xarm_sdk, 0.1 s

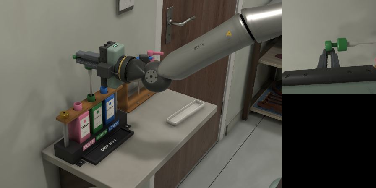R 636 202 281, 99 11 0, 0 -1 -100, 8. Camera -46 937 742, 48 -72 -50, -83 -56 2
arm.set_servo_cartesian([636.1, 201.5, 281.0, -89.9, -0.5, -83.4])
arm.set_gripper_position(59)

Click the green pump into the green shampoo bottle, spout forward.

arm.set_servo_cartesian([636.1, 201.5, 244.0, -89.8, -0.5, -83.4])
arm.set_gripper_position(2)
